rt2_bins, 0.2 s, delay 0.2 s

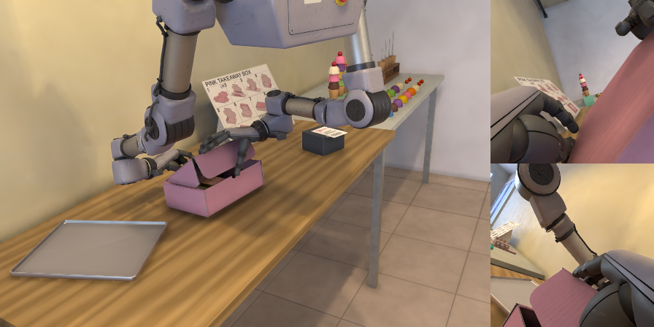R 289 -16 919, 10 66 -75, 36 68 64, 96, tips 16 -12 123, 27 114 121, 5 110 124, -16 106 122, -40 102 103. L 447 -12 846, -14 -68 -72, -35 71 -61, 0, tips 16 -59 120, 24 -84 126, 5 -42 123, -11 -41 61, -27 -38 55. Base. Camera -645 733 1387, 69 -62 -37, -69 -73 -6

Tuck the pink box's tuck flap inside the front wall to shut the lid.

0 129 128 127 126 135 128 9 127 128 128 128 125 129 128 128 128 128 128 128 128 128 128 128 128 128 128 128 128 255 128 127 127 128 129 128 128 128 128 128 128 128 128 128 128 128 128 128
